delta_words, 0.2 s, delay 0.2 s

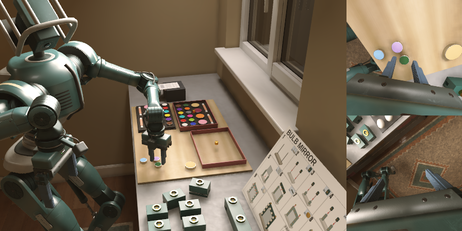R -294 559 681, 0 100 0, -21 0 -98, 110. L -90 834 1168, 0 100 1, 89 0 -46, 42. Base. Camera 878, -2 48 88, 100 3 0

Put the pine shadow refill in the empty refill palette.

L down 15 tipaway 0 close 16 B500500500
